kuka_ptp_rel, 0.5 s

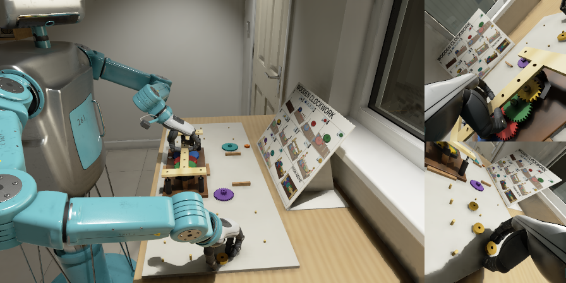R joints 61 66 -68 81 100 -46 -38, 528 -392 25, 1 0 -100, 76 65 0, 40, tips 15 20 124, 24 74 125, 7 74 125. L joints 71 15 -81 115 28 -104 86, 438 5 86, 2 3 -100, -100 1 -2, 11, tips 17 -29 106, 18 -64 108, 7 -45 63. Torso joints 321. Base. Camera 480 -863 564, 5 89 -45, 100 -6 -1

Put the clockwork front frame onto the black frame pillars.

R: PTP_REL {A1 -0.07, A2 -0.08, A3 -0.01, A4 -0.13, A5 0.04, A6 0.05, A7 -0.10}
R: GRIP(39.9)
L: PTP_REL {A1 -0.23, A2 0.17, A3 -1.63, A4 -0.65, A5 -0.65, A6 1.44, A7 0.91}
L: GRIP(0.0)
